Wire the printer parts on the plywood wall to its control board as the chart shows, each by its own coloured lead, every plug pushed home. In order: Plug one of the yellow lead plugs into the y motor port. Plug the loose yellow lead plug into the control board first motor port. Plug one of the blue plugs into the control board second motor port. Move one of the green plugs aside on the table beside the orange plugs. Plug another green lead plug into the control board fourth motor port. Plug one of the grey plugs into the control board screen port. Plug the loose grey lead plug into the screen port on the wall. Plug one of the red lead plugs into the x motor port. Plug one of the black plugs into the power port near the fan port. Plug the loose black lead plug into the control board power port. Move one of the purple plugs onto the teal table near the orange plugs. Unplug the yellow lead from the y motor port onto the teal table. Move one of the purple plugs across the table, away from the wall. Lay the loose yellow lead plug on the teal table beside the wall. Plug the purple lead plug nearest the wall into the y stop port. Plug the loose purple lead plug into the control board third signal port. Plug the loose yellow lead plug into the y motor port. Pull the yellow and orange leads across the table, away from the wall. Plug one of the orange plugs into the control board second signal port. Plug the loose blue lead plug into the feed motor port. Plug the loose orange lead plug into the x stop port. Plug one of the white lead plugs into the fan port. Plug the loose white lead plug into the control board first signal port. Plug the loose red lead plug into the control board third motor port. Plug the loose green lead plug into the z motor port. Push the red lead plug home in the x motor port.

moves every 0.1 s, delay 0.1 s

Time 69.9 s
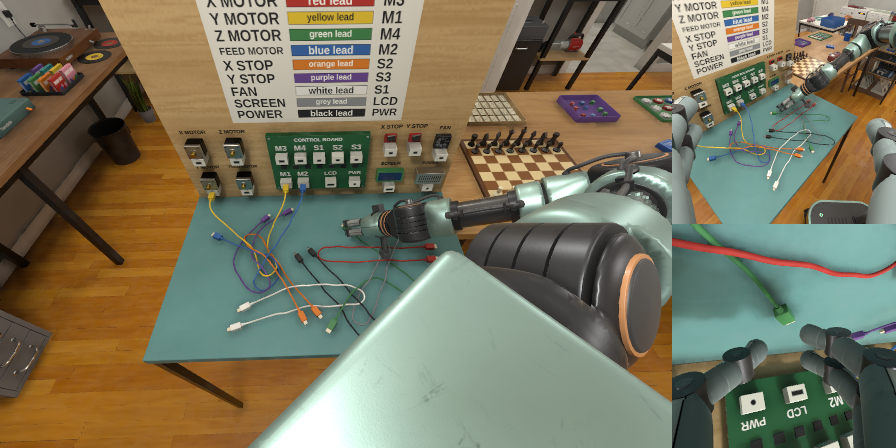C551 R515655374460573555410481460025t500478646i512520647m488520647e603571321 L412546279570529565568500427126t500575645i512426647m488426647e404488182

R495509508
R492512509501498500500
R491514509501497500500
R492514508
R494513505
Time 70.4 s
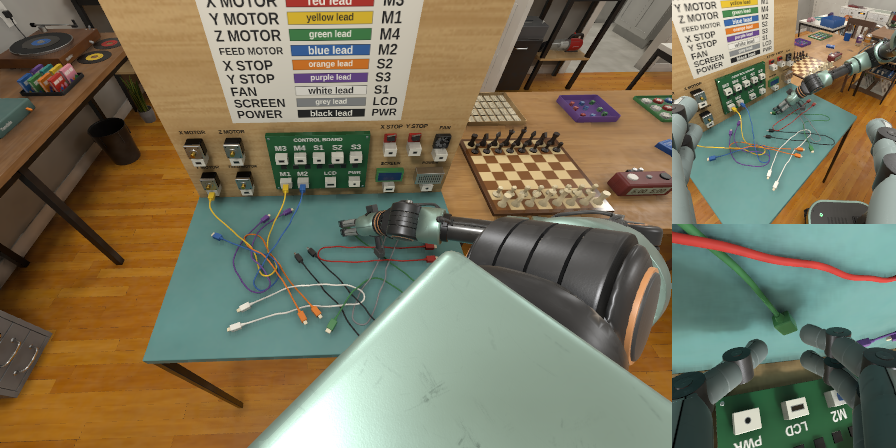C551 R511661378459573554411481458025t500478646i512520647m488520647e601590309 L412546279570529565568500427126t500575645i512426647m488426647e404487182

R496510502
R499507501
R500503500
hold
hold
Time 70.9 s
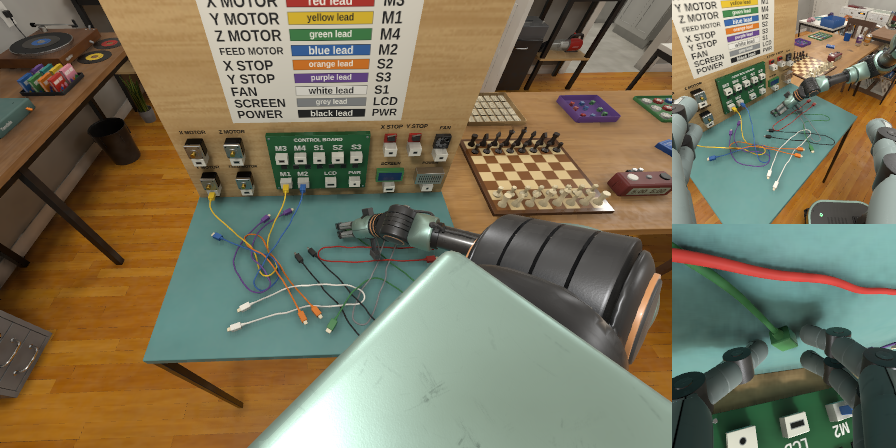C551 R510665380459573555411482457025t500479645i512520647m488520647e596600304 L412546279570529565568500427126t500575645i512426647m488426647e404488182

hold
Rt500505500i500495500m500495500
hold
Ri500495500m500494500
Rt500505500i500495500m500494500
Rt500505500i500495500m500494500
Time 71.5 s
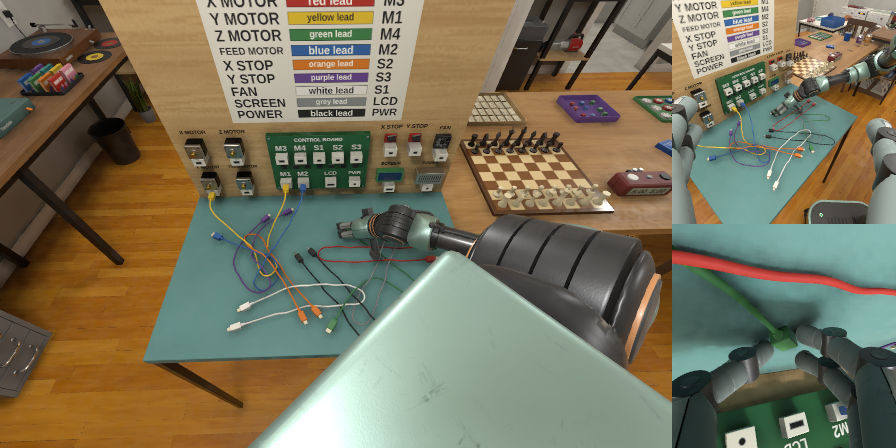C551 R510665380458573555412481457016t500483645i512517647m488515647e596600304 L412546279570529565568500427126t500575645i512426647m488426647e404487182

R502500500500500500500t500505500i500494500m500494500
Rt500505500i500494500m500494500
R502501500t500499500i500498499m500494500
Rt500501499i500496498m500499499
Rt500512494i500488495m500492496
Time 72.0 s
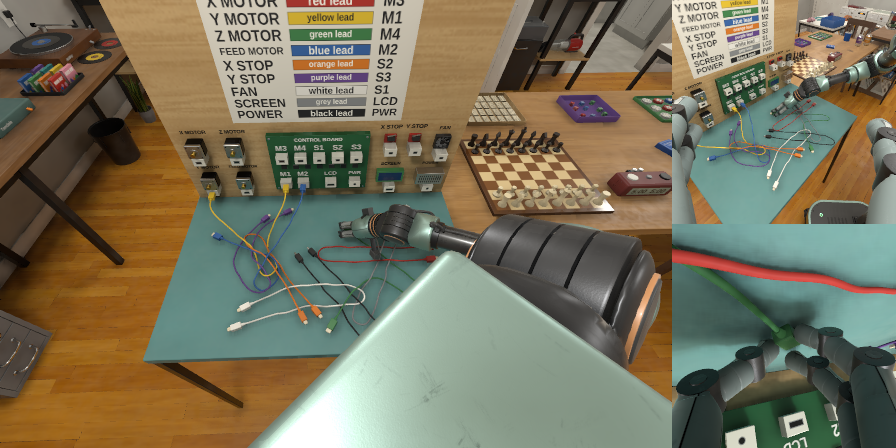C551 R509665380458573554412481457008t500487646i512516648m488507647e596600304 L412546279570529565568500427126t500575645i512426647m488426647e404487182

Rt500524487i500479491m500485491
Rt500529482i500472487m500479488
Rt500525485m500484491
Ri500470486m500488493
Rt500523487
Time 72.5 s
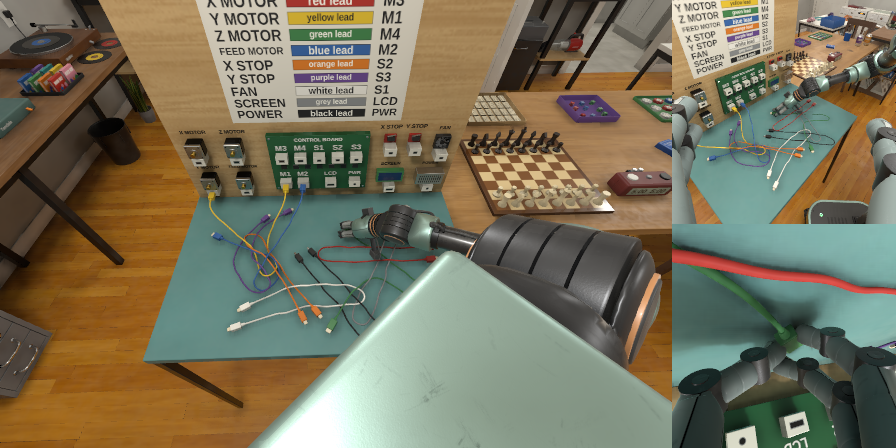C551 R509665380458573554412481457000t500493643i512517647m488497641e596600304 L412546279570529565568500427126t500575645i512426647m488426647e404488182

hold
hold
Ri500470485m500500497
hold
hold
